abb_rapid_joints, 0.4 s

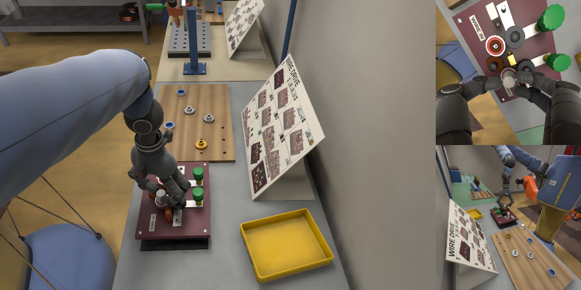R joints 126 46 -128 131 -67 12 -150, 579 -258 103, -1 0 -100, 75 -66 -1, 24, tips 0 -24 158, 15 22 160, -15 22 160. Torso joints 607. Base. Camera 590 -725 730, 21 67 -71, 96 -29 1
MoveAbsJ [125.9,46.3,-127.9,131.1,-66.7,11.6,-149.8], vmax, fine, tool0;
g_MoveTo 23.6;
Set_thumb [0.0,-23.9,158.2];
Set_index [15.2,22.2,160.0];
Set_middle [-15.2,22.1,160.0];
Set_torso [607.4];
Set_base [0.0,0.0,0.0];

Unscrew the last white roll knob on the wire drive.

MoveAbsJ [124.0,47.1,-125.5,130.9,-68.5,11.3,-106.6], vmax, fine, tool0;
g_MoveTo 23.1;
Set_thumb [0.0,-24.4,158.1];
Set_index [15.2,22.3,160.0];
Set_middle [-15.2,21.7,159.8];
Set_torso [609.9];
